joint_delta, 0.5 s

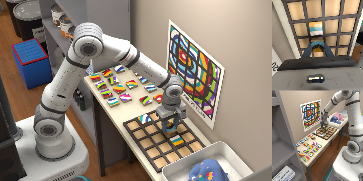R joints 25 21 112 -1 46 67, 492 -201 851, 0 -1 -100, -100 3 0, 43. Torso joints 372. Camera -172 -1079 2057, 37 64 -68, 87 -50 0

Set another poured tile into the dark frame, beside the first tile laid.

R503517508507475487490
